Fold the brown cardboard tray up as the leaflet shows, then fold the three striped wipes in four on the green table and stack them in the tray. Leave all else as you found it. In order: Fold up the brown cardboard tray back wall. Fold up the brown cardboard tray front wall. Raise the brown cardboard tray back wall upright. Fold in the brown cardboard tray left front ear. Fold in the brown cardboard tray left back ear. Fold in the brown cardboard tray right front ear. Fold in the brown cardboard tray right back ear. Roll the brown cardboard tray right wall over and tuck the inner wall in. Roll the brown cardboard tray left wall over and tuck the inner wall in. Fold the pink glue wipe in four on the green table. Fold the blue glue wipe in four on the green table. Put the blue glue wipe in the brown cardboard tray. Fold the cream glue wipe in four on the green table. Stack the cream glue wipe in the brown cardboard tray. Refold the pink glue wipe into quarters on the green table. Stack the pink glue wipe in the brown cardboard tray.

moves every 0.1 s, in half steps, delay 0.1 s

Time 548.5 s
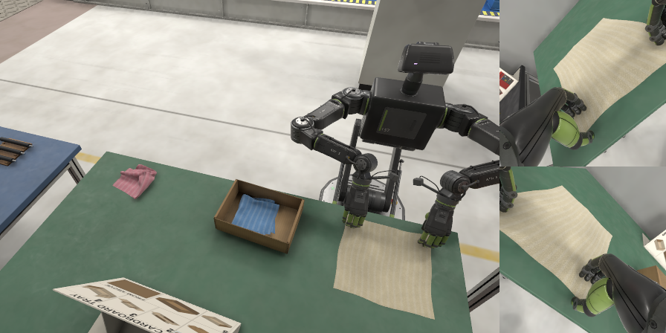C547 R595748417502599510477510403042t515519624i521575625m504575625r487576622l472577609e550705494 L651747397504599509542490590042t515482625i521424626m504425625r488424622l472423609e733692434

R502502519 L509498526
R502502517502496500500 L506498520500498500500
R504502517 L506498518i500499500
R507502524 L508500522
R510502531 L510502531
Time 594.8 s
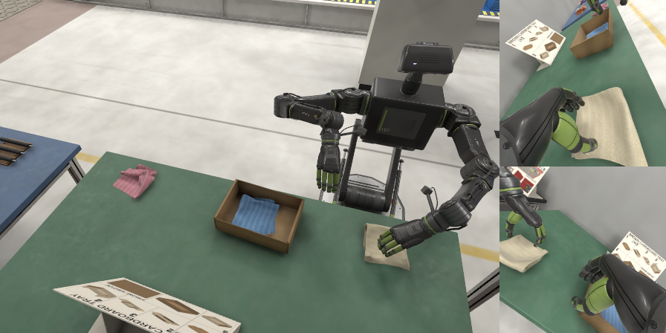C547 R568712429504597477481478404040t515519625i521574626m504574626r488575621l473577609e534698524 L617738384495600506599504514070t515496625i521411626m504411625r487411621l472408608e696704433

R486494556499498506500 L499502514493528496500
R485494558499498506500 L497504516493530496500
R483494558499498506500 L499514514494530499500
R484494554499498506500 L500524510496530499500
R488494545499498506500 L501528506498524500500
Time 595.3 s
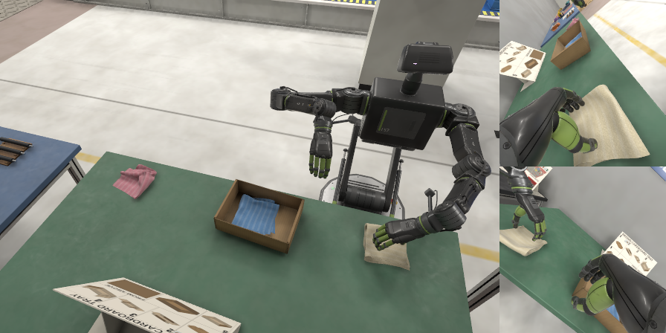C547 R562711444499597475484475404040t515519625i521574626m504574626r488575621l473577609e532700539 L616741387499600501599502486070t515496625i521411626m504411625r487411621l472408608e690704435

R493496531499498504500 L501524506500518500500
R499496516
L503502503
hold
hold
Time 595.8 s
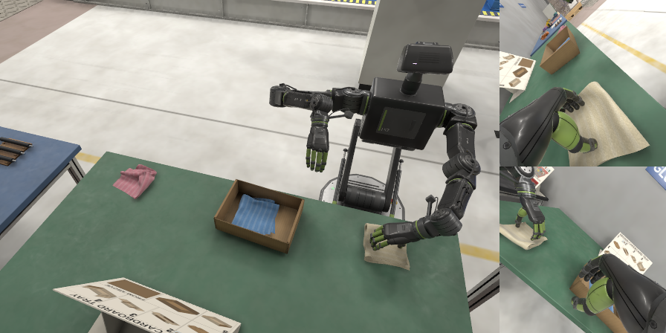C547 R561711450497597474486474404040t515519625i521574626m504574626r488575621l473577609e531701546 L616745388499600501597501475070t515496625i521411626m504411625r487411621l472408608e683705437

hold
hold
R502498502 L502500502
L502504502
L503508503
L503508503
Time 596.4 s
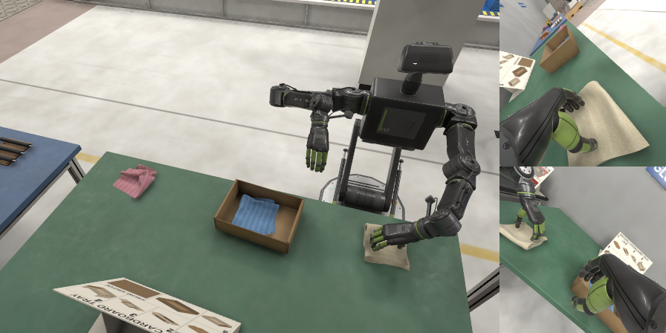C547 R561711450497597475486474404040t515519625i521574626m504574626r488575621l473577609e531701546 L615746388499600501597501475070t515496625i521411626m504411625r487411621l472408608e683705437

L504508501
L502504500
hold
hold
hold
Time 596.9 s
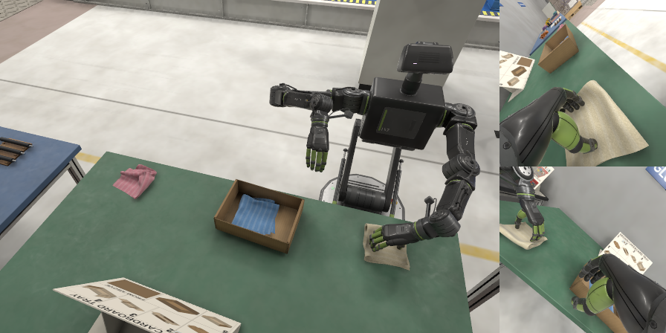C547 R561711450497597474486474404040t515519625i521574626m504574626r488575621l473577609e531701546 L615747388499600500597501475070t515496624i521411626m504411625r487411621l472408608e683706437

Lm500499500
Lt501499500
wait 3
L502504502500500500500t500499500
hold
L504502501500500500500
L504502501
Lt501498500
Lm501499501
hold
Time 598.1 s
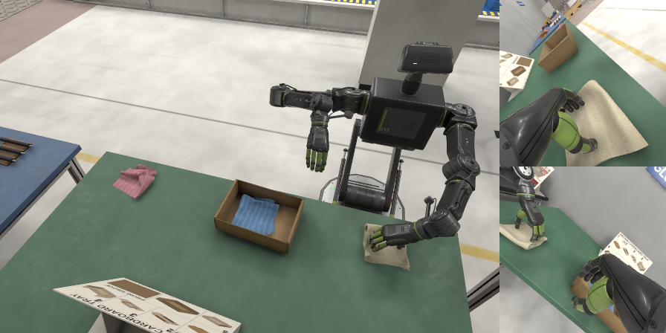C547 R561711450497597475486474404040t515519625i521574626m504574626r488575621l473577609e531701546 L616747388500600500597500475070t515495624i521411625m504410625r487411621l472408608e683706437

hold
L503502503500496500500
L505502503500490500500t500499500
L510504502500480500500m499500500
L514504503500470500500
L516504503500464498500
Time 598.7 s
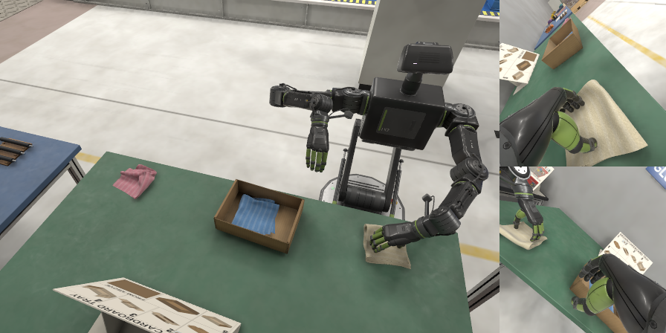C547 R561711450497597475486474404040t515519625i521574626m504574626r488575621l473577609e531701546 L616747388499600500599501486069t515495624i521411625m505410625r487411621l472408608e690709435

L518504502500462498500t501501501
L518504502502462500500
L518504504502462500500
L516506503500462500500t501501500
L516506503500462500500t501498500i500502500m500501500r500505500l500505501
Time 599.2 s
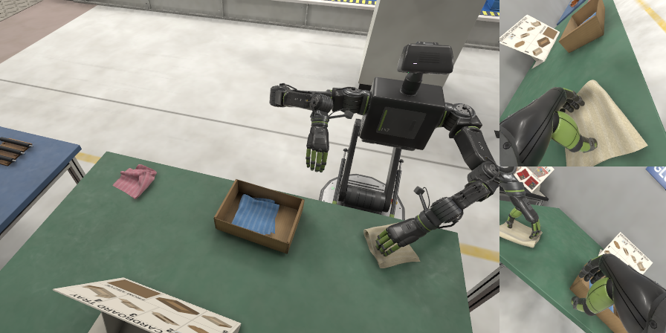C547 R561711450497597474486474404040t515519625i521574626m504574626r488575621l473577609e531701546 L620747389500600500598500520070t514495625i521411625m504410625r487411621l472408608e705711431

L516504501500462500500t501491500i500505500m500503500
L518504502500462500500t501484499i500509500m500505499
L516506503500462500500t501487499m500505500r500503500l500503500
L516506503502462500500t502492499i500505500m500505500r500505500l500505500
L516504503502462500500i500505500m500506501r500508500l500508500
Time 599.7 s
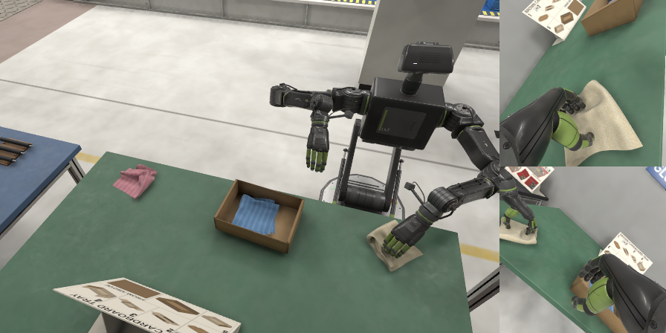C547 R561711450497597475486474404040t515519625i521574626m504574626r488575621l473577609e531701546 L623747389500600500585501552051t514483624i521418625m504415625r488416621l472415609e713710431

L516504503500462500500m500506500r500508500l500507500
L516504503500462500500t501501501r500506500l500506500
L516504501500462498500i500502500m500504500r500505500l500504500
L518504502500462498500i500502500m500503500l500503500
L518506504500462500500m500503500r500503500l501503500
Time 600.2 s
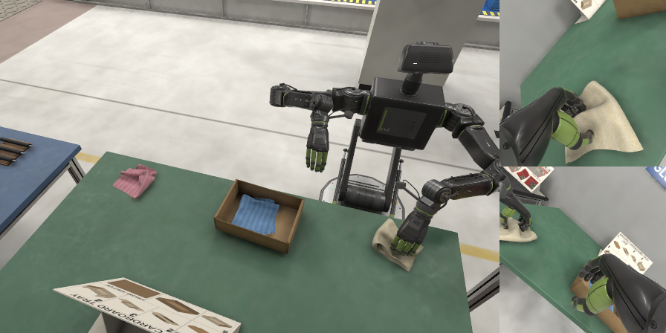C547 R561711450497597475486474404040t515519625i521574626m504574626r488575621l473577609e531701546 L627747389500600500562500578043t515480624i521423626m504422625r488426621l472424609e715708431

L518506504500462500500t500501500i500502500r500503500l501503500
L516506503500462498500m500502500
L514504501500466498500i500502500m500502500r500502500l500502500
L512504501500474498500
L510504502500484500500t500501500r500501500
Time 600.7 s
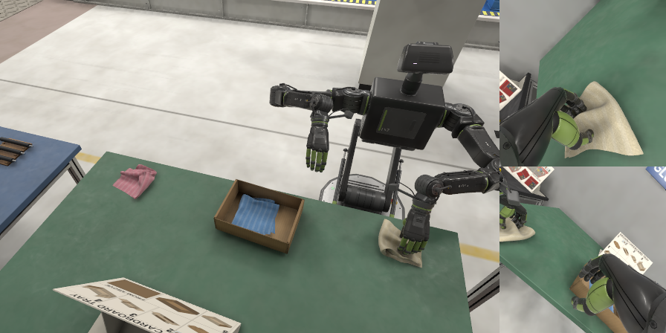C547 R561711450497597475486474404040t515519625i521574626m504574626r488575621l473577609e531701546 L630747390500600500534500594039t515480624i521426625m504425625r488430621l473428609e714707431

L508504502500492500500m500501500r500501500l500501500
hold
Li500501500r500501500l500501500
hold
Lt500502501i500499500m500499501r500498501l500499501
Lt500508501i500492501m500493501r500490501l500493501
Lt500515500i500485500m500486500r500482501l500481500
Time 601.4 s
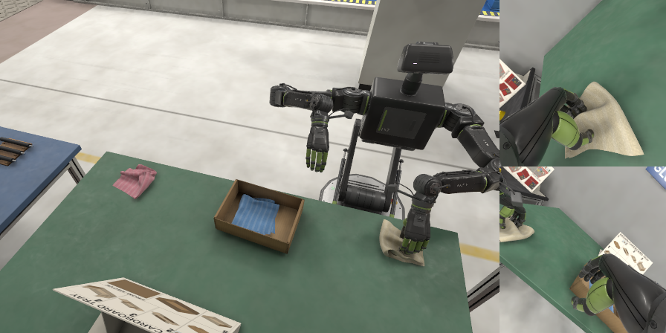C547 R561711450497597475486474404040t515519625i521574626m504574626r488575621l473577609e531701546 L630747390499600500529501596039t515480624i521426625m504425625r488430622l472428610e713707431

Lt500517500i500484500m500485500l500480498
Lt500515500i500487499m500487500r500486499
Lt500511500i500491499m500491500
Lt500508499i500496499
Li500501500m500495500
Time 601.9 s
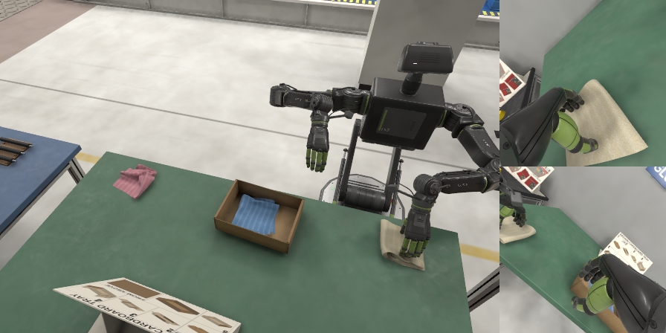C547 R561711450497597475486474404040t515519625i521574626m504574626r488575621l473577609e531701546 L630747390500600500529501596075t515498625i521407625m504409625r488409622l472407608e713707431

Lt500501500m500498500r500504500l500503501
Lt500490501i500506501m500503500r500506500l500505501
Lt501483501i500508501m500505500
L504504501t501481500i500508500m500506500
Lt501487500m500505500r500502500l500502500
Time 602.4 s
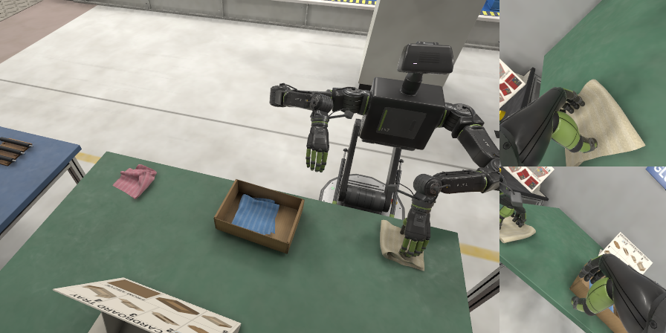C547 R561711450497597475486474404040t515519625i521574626m504574626r488575621l473577609e531701546 L630747390500600500529500596065t515492625i521413626m504411625r488414622l472412609e713707431

Lt501493499i500504499m500505500r500505500l500505500
Li500504500m500506500r500508500l500507500
L502504500t500498500i500504500r500508500l500507500
Lt500499500m500504500r500506500l500505500
Li500502500m500503500r500504500l500504500
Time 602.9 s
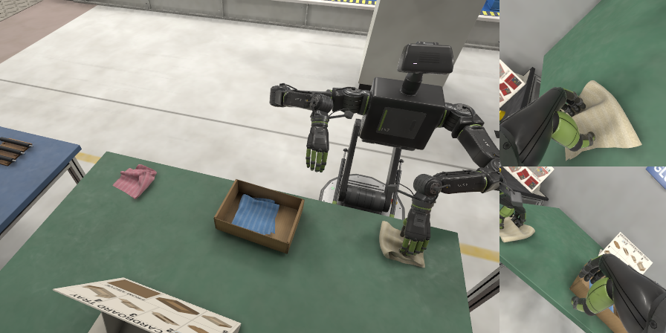C547 R561711450497597475486474404040t515519625i521574626m504574626r488575621l473577609e531701546 L630747390500600500529500596050t515485624i521420625m504419625r488422622l472420609e713707431

Lm500503500r500503500l500503500
hold
Li500501500r500502500l500502500
Lm500502500
Li500501500
Lr500501500
Li500501500l500501500
hold
Lt500500501
Lt500504500i500497500m500496500r500495501l500495501
Lt500510500i500490500m500489500r500486501l500486500
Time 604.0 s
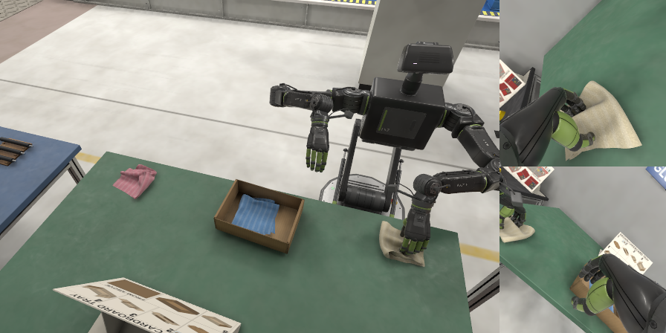C547 R561711450497597475486474404040t515519625i521574626m504574626r488575621l473577609e531701546 L630747390500600500529500596047t515485624i521422625m504423625r488427622l472426609e713707431

Lt500514500i500487500m500486500r500481500l501484499
Lt500513500i500488500m500487500
Lt501510500i500492500m500491501r500492499
Lt501507499i500497499m500494500l500496499
Li500501500
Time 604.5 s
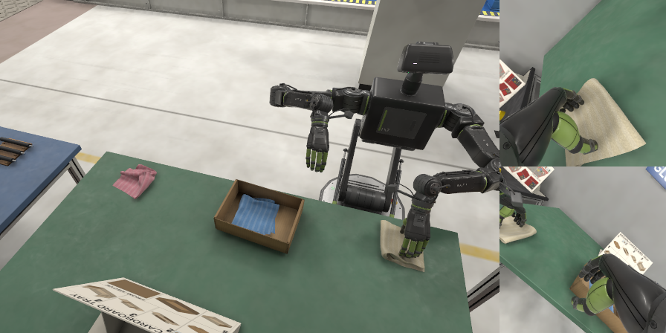C547 R561711450497597475486474404040t515519625i521574626m504574626r488575621l473577609e531701546 L630747390500600500529500596078t515499624i521406626m504407625r488408622l473409608e713707431

Lt501500500i500501500m500499500r500504500l500502501
Lt500492501i500503501m500503501r500505500l500504501
L504504501t500487501i500504500m500504500r500505500
Lt500490500
Lt500494500i500502500m500503500r500502500l500501500
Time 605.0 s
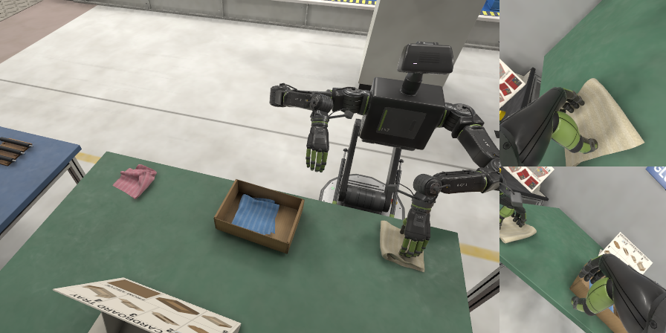C547 R561711450497597474486474404040t515519625i521574626m504574626r488575621l473577609e531701546 L630747390499600500529501596071t515495625i521410626m504409625r488412622l473411609e713707431

L504504501t500496500i500502500m500504500r500503500l500503500
Lr500504500l500504500
Lt500498500
Lm500502500r500503500l500502500
hold
L502502500t500499500
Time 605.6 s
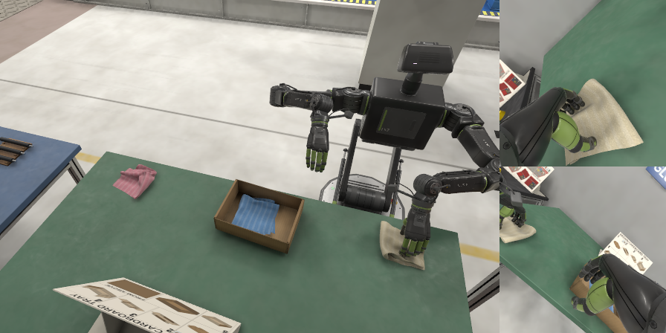C547 R561711450497597475486474404040t515519625i521574626m504574626r488575621l473577609e531701546 L630747390500600500529500596065t515493624i521413625m504413625r488417622l473416609e713707431

Lm500502500r500501500
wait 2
Ll500501500
Lt500499500
Lt500503501i500496501m500497501r500495500l499496500
Lt500510501i500491501m500490501r500486500l499489498
Lt500513500i500488500m500487501r500484500l500487497
Lt501512499i500491499m500488500r500487500
Lt501509498m500490499r500493500l501495498
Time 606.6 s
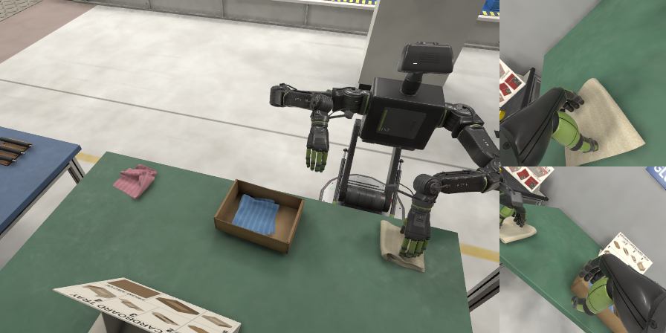C547 R561711450497597475486474404040t515519625i521574626m504574626r488575621l473577609e531701546 L630747390500600500529500596081t514501625i521404626m504406626r488406622l472407607e713707431

Lm499492499l500496498
Lt500502499m499494499
L504502501t500499501
Lt500498501m500498500
L504502501t500498501m500500501
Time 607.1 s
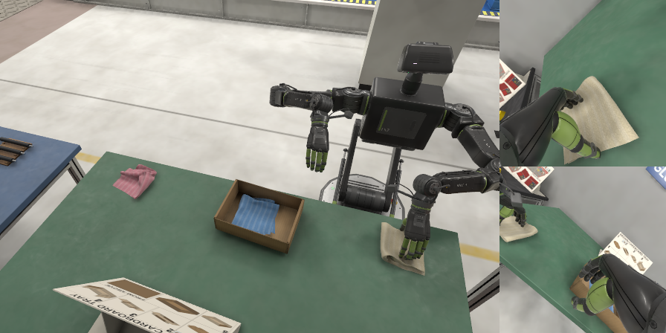C547 R561711450497597475486474404040t515519625i521574626m504574626r488575621l473577609e531701546 L630748390500600499529501596096t515509624i521399625m504396624r488400622l472400604e713707431

hold
Lt500498501i500502501m500501501r500504500l500501501
L502504500t500493502i500505501m500503501l500504502
Lt500486503i500508502m500506501
Lt500480503i500510502m500507501
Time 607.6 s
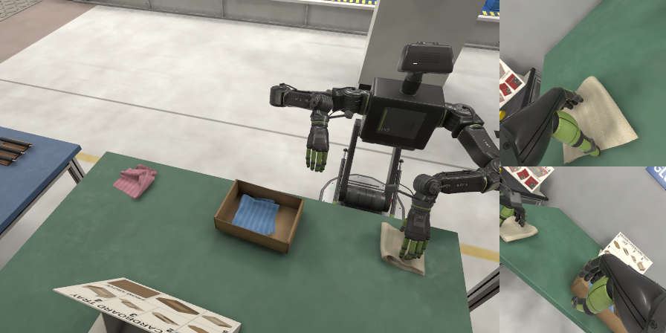C547 R561711450497597474486474404040t515519625i521574626m504574626r488575621l473577609e531701546 L630748390499600499529501596092t515506625i521401626m504397625r488403622l472401605e713707431

L503504503
Lt501488501
Lt501495500i500502500m500501500r500501500
Lt500501499i500500499r500502500l500499500
Lt500506499i500498499m500499500
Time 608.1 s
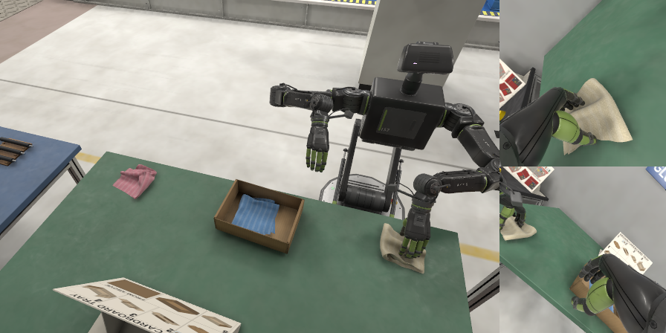C547 R561711450497597474486474404040t515519625i521574626m504574626r488575621l473577609e531701546 L630747390499600500529501596068t515489627i521409628m504403626r488404622l473405607e713707431

L502496500500500500500t500509499i500497499r500502500l500501500
L502490500t500509499m500499500r500502500
L502484500i500498499
L503470503t500504499
L503464503t500508498i500494499m500497499r500493500l500496498
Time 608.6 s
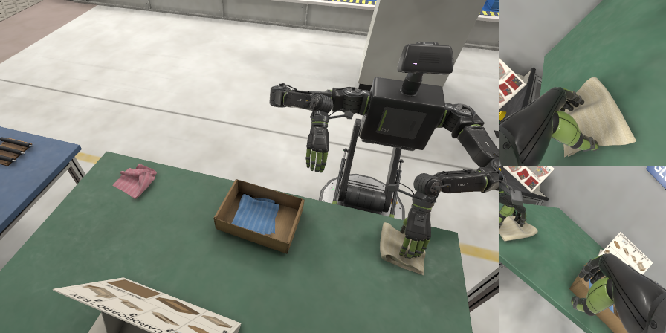C547 R561711450497597475486474404040t515519625i521574626m504574626r488575621l473577609e531701546 L630746390500600500529500596080t515499626i521406626m504402626r488407622l473406607e713706431

L502474500
Lm500498500l500496499
hold
Lt500496500i500504500m500504500r500502500l500506503
L503496505502500500500t500487500i500512500m500512500r500511500
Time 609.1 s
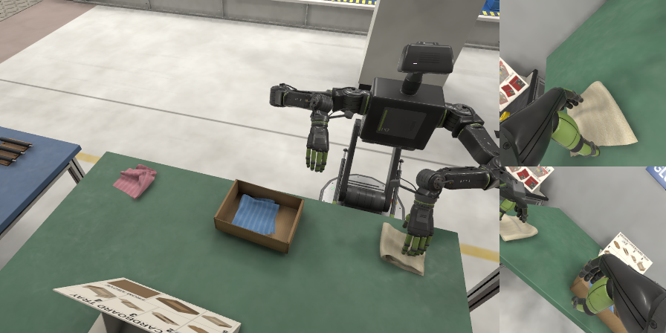C547 R561711450497597475486474404040t515519625i521574626m504574626r488575621l473577609e531701546 L630741390500600500529501596092t515507624i521400625m504400625r488400622l472401605e713704431

L504496509504502499500t500487500i500512500m500512500l500508503
L505494513505502497500t500488500i500512500m500512500r500510499l500510502
L506492518507502497500t500488500i500512500m500512500r500511500l500512501
L506492522509502498500t500497500i500501500m500501500r500507500l500504500
L508494520509502498500t501484499i500507500m500503500r500507500l500502500
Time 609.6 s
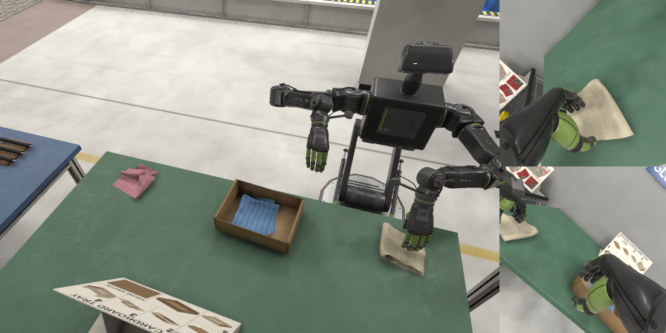C547 R561711450497597475486474404040t515519625i521574626m504574626r488575621l473577609e531701546 L631740392501600504530496595059t515490624i521417625m504416625r488414622l472416610e713703431

L506498518509502498500t500497500i500504500m500505500r500505500l500502500
L505504513507502497500t500497500i500505500m500505500
L504512511t500501500m500502500
L504516509502500498500t500501500i500501500m500502500
L505514505
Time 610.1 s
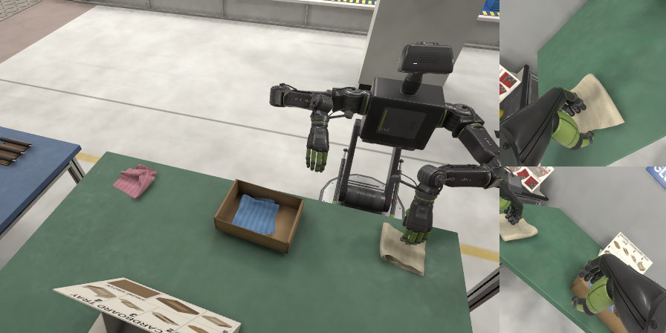C547 R561711450497597475486474404040t515519625i521574626m504574626r488575621l473577609e531701546 L632741397503599510532489594046t515483624i521423626m504421625r488422622l472420609e713704431

L505512505502500500500
hold
hold
hold
hold
hold
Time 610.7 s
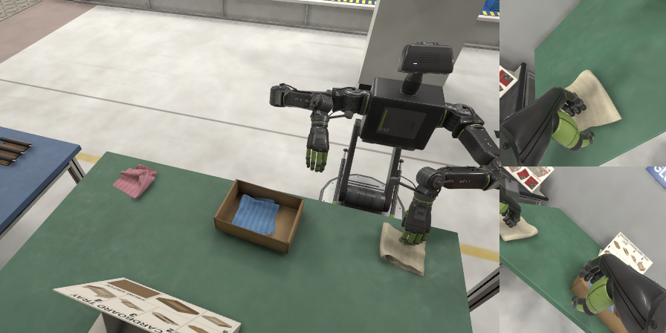C547 R561711450497597475486474404040t515519625i521574626m504574626r488575621l473577609e531701546 L633744398504599511531488594045t515483624i521423626m504423625r488422622l472420609e714705431

L502500500
L502504500
L502508502
L502508502
L504508501
L504506501
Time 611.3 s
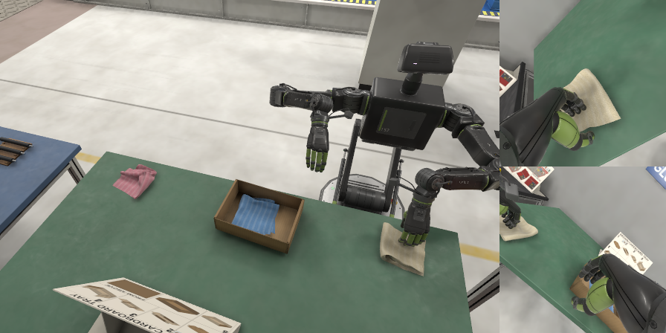C547 R561711450497597475486474404040t515519625i521574626m504574626r488575621l473577609e531701546 L632746398504599511531488594045t515483624i521423626m504423625r488422622l472420609e714706431

hold
L502502502
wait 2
L503502505
L506502510i500499500
L509502516502498500500
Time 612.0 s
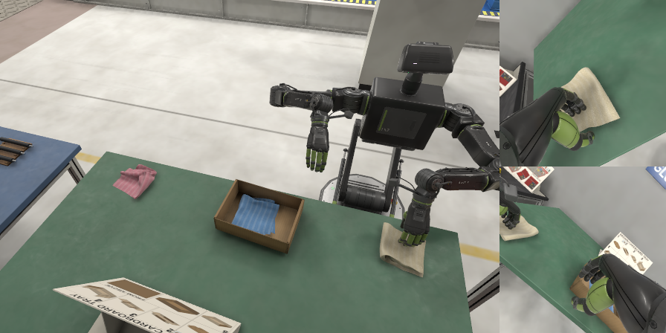C547 R561711450497597475486474404040t515519625i521574626m504574626r488575621l473577609e531701546 L633747398503599511531489594045t515483624i521423625m504423625r488422622l472420609e714706431

L509502522
L512500529500496498500
L514500532500496498500i500501500
L514500530
L512498529502498500500
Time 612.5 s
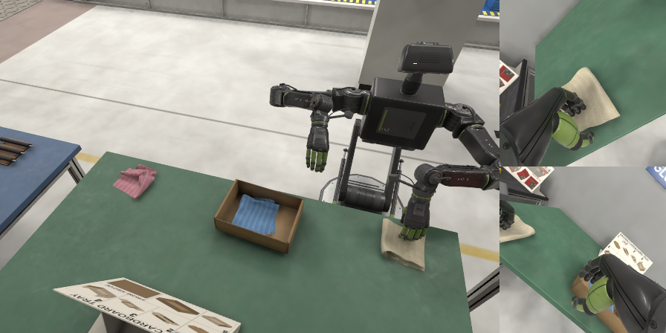C547 R561711450497597475486474404040t515519625i521574626m504574626r488575621l473577609e531701546 L635747404503599511529489595045t515483624i521422625m504423625r488422622l472420609e717707431

L512498529502496500500
L512498529
L512498529500496498500i500501500
L512498529
L512498529500498500500
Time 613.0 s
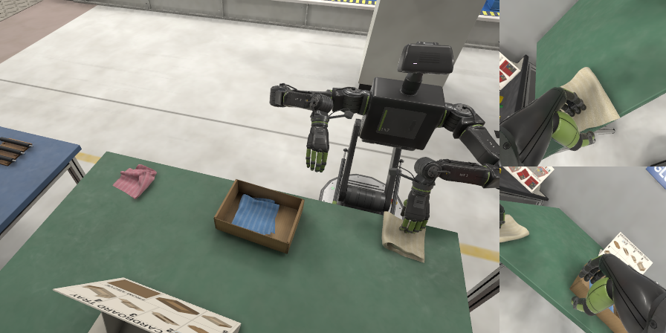C547 R561711450497597475486474404040t515519625i521574626m504574626r488575621l473577609e531701546 L638747411503599511526488596045t515483624i521423625m504423625r488422622l472420609e719707431

L512498529500496500500
L511498527
L510498521502498500500
L507498514
L505500507
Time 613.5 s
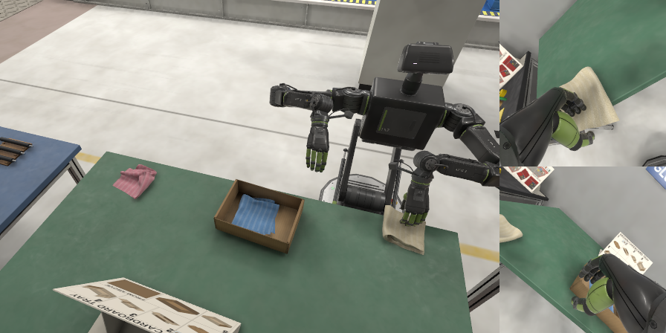C547 R561711450497597475486474404040t515519625i521574626m504574626r488575621l473577609e531701546 L640746418503599511523488596045t515483624i521424625m504423625r488422622l472420609e721707431

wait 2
Li500499500
L502494502498500502500t500506500i500493500m500494500r500495500l500495500
L503486503491502502500i500492500m500493500
L503478503483504504500i500494500
L505474505474506509500i500499500m500499500
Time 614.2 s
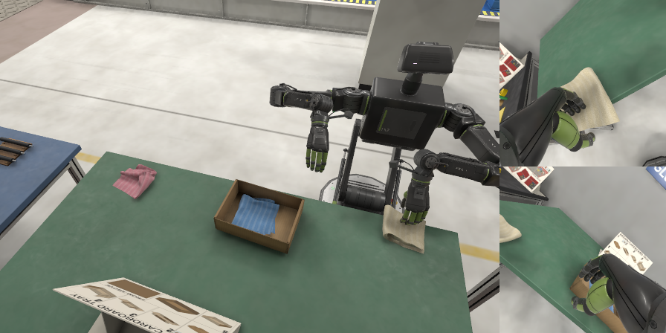C547 R561711450497597475486474404040t515519625i521574626m504574626r488575621l473577609e531701546 L640745419502600509524491597053t515487624i521418625m504419625r488419622l472416609e721707431

L507474508469506510500i500501500
L507480506469504512500
L507486504471504512500
L509488504470504514500
L509488504470504514500
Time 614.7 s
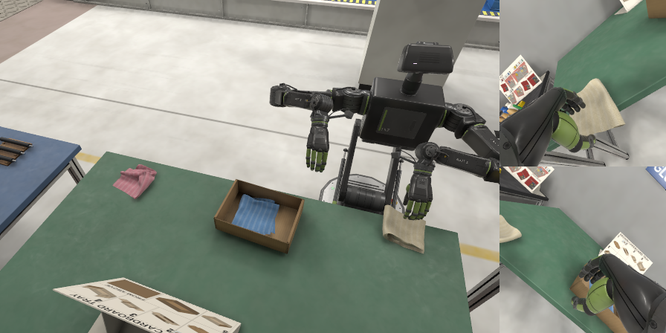C547 R561711450497597475486474404040t515519625i521574626m504574626r488575621l473577609e531701546 L641740419493598482528519594057t515489624i521417625m504418625r488417622l472415609e726706432

L509490506470504514500e516502503
L507488506470504514500
L507488504470504514500
L509492506469504512500
L512498513469502512500
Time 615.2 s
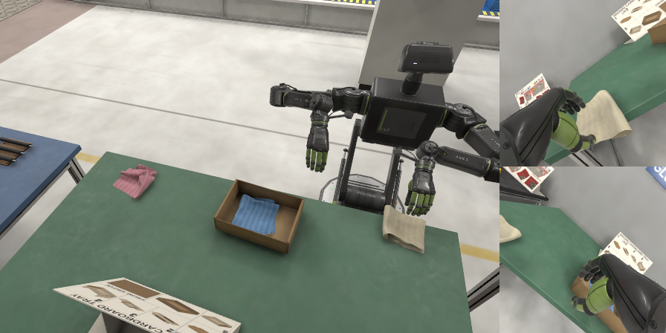C547 R561711450497597475486474404040t515519625i521574626m504574626r488575621l473577609e531701546 L642737419479587456527549583056t515489624i521417625m504418625r488417622l472415609e731708432

L512504519469500512500
L511508523469500512500e492522498
L509510522469500510500
L511510523469500510500
L511512525469500512500
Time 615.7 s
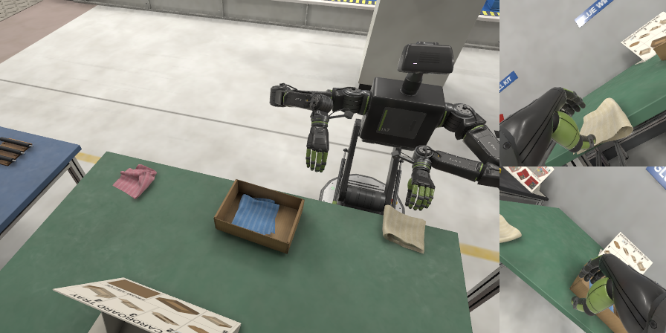C547 R561711450497597475486474404040t515519625i521574626m504574626r488575621l473577609e531701546 L645737423471568433521573565056t515489624i521417625m504418625r488417622l472415609e730714433

L511512523467500511500e487546505
L510518519467500511500e493562513
L507532514469500512500e499568516
L506542511469500512500e500566518
L506546511469500512500e503568523
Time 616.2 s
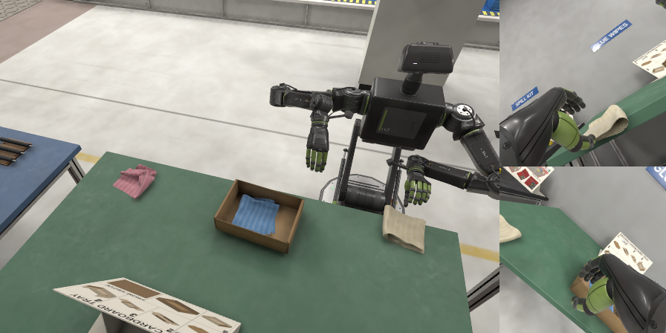C547 R561711450497597475486474404040t515519625i521574626m504574626r488575621l473577609e531701546 L647742428465542416513591540056t515489624i521417625m504418625r488417622l472415609e727728435

L505542507469500512500e505562526
L501534496467500511500e505552524
L498522489471500510500e504538519
L498514489478500508500e503528515
L500506492485500505500e502516509
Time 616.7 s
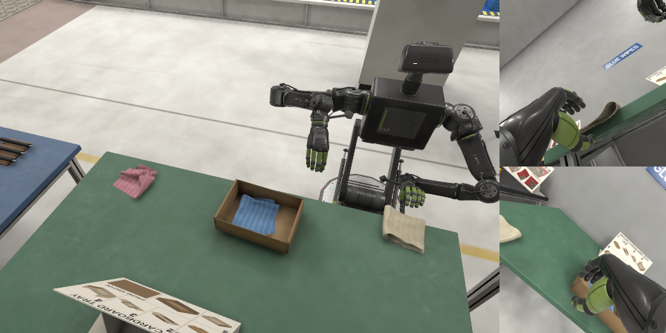C547 R561711450497597475486474404040t515519625i521574626m504574626r488575621l473577609e531701546 L647751428462512408503599512056t515489624i521417625m504418625r488417622l472415609e728743441

hold
L500498500
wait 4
L504500501
hold
hold
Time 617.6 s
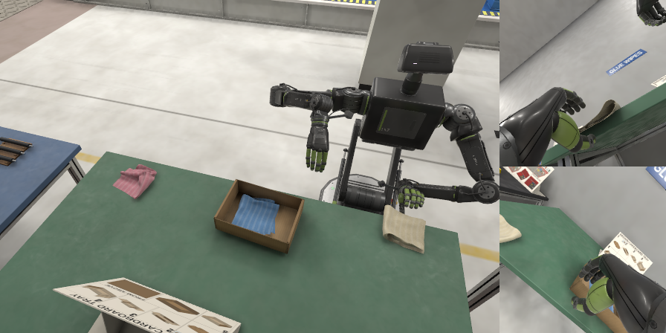C547 R561711450497597474486474404040t515519625i521574626m504574626r488575621l473577609e531701546 L646752427462505408501600505056t515489624i521417625m504418625r488417622l472415609e728746442

hold
L502498498
L501498494e507504504
L500496490e509506506
L498496489e507506506
L498498489e505504503
L500498490e505504503
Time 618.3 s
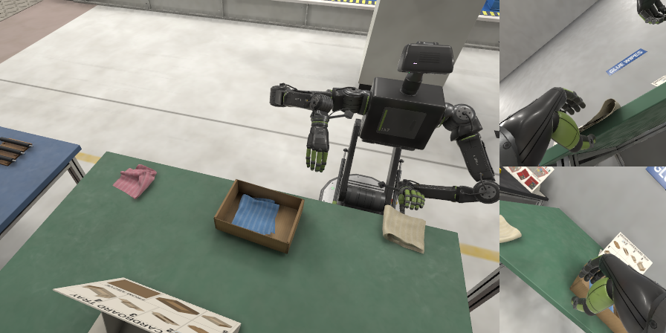C547 R561711450497597474486474404040t515519625i521574626m504574626r488575621l473577609e531701546 L646752425462505408501600505056t515489624i521417625m504418625r488417622l472415609e730746443

L500496490498500500500e505502503
L498496489e503502503
L498496489e503504503
L498498491e503504503
L498496491e503502503
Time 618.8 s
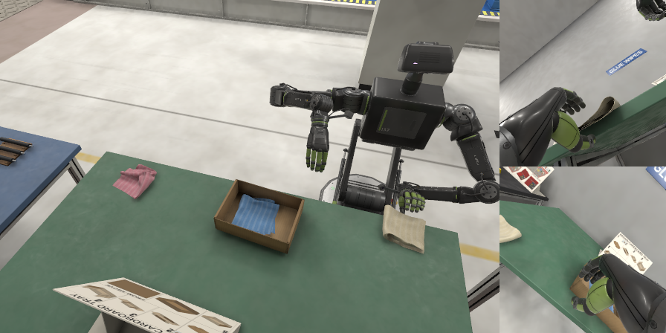C547 R561711450497597475486474404040t515519625i521574626m504574626r488575621l473577609e531701546 L645752422462504408502600504056t515489624i521417625m504418625r488417622l472415609e731747444

L498496489e503502503
L500498490e504502501
L500498490
L500496492498500502500
hold
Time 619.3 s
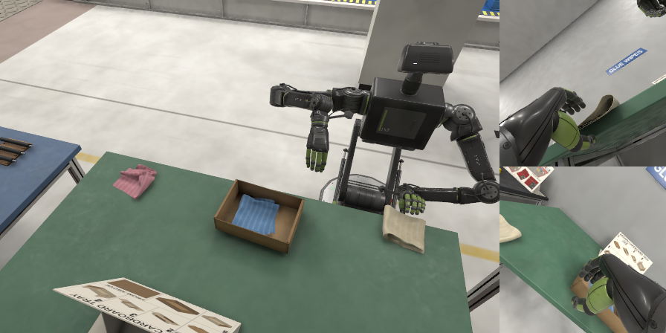C547 R561711450497597475486474404040t515519625i521574626m504574626r488575621l473577609e531701546 L644751419462504408502600504056t515489624i521417625m504418625r488417622l472415609e732748444

hold
L502496502t500497500i500502500m500503500r500502500l500502500
L502494502t500495500i500505500m500505500r500505500l500504500
L502494500t500495500m500505500l500504500
Lt500495500i500505500m500505500r500505500l500504500
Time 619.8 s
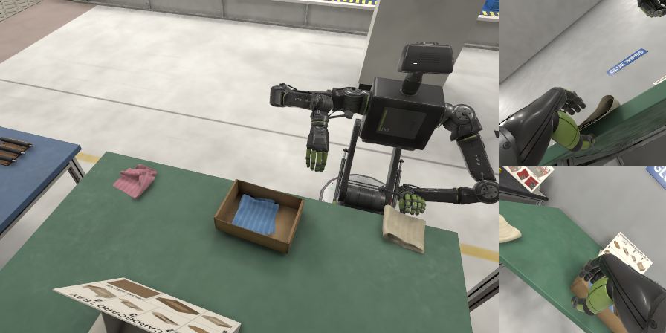C547 R561711450497597474486474404040t515519625i521574626m504574626r488575621l473577609e531701546 L644750419462503408501600503052t515487624i521419625m504420625r488419622l472417609e731748444

Lt500496500i500505500m500505500r500505500l500504500
Lt500496500i500505500m500505500r500505500l500504500
Lt500496500i500505500m500505500r500505500l500504500
Lt500496500i500505500m500505500r500506500l500504500
Lt500496500i500505500m500505500r500506500l500504500
